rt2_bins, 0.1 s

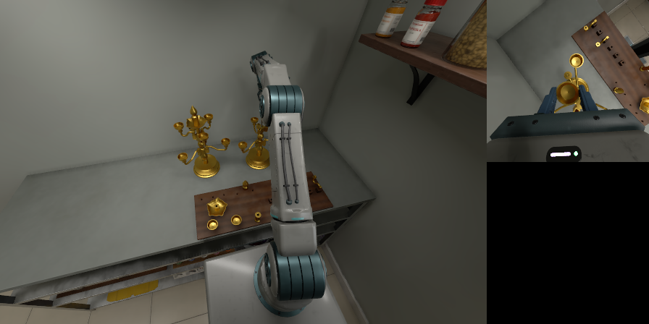R 676 -181 308, -18 -29 -94, -85 53 1, 42. Base. Camera 0 131 783, 65 -16 -75, -24 -97 0

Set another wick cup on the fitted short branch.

0 126 126 128 128 128 128 180 128 128 128
